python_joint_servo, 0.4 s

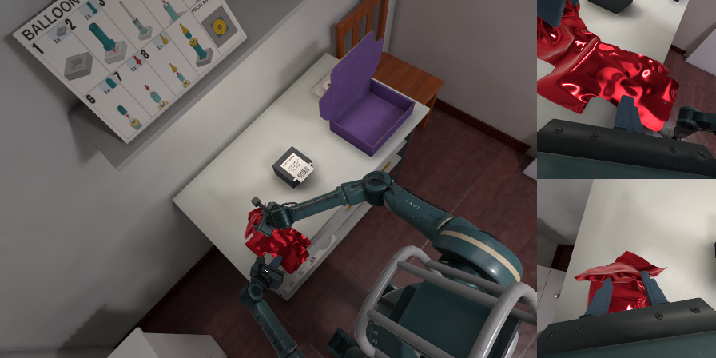R joints 69 12 -84 70 43 -59 50, 628 6 87, 57 17 -81, 29 -96 1, 50. L joints 17 9 -12 87 55 -77 118, 497 65 16, 22 -72 -66, -96 -29 -1, 0. Torso joints 382. Base. Camera 162 118 1247, 43 -19 -88, -71 -67 -20
right.servo_j([1.211, 0.205, -1.470, 1.225, 0.755, -1.029, 0.873])
right.gripper.move(0.050)
left.servo_j([0.300, 0.155, -0.215, 1.521, 0.954, -1.349, 2.061])
left.gripper.move(0.000)
torso.move(0.382)
base.move(0.000, 0.000, 0.000)

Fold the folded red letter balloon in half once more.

right.servo_j([1.187, 0.091, -1.455, 0.926, 0.808, -0.887, 0.714])
left.servo_j([0.299, 0.154, -0.218, 1.514, 0.949, -1.348, 2.061])
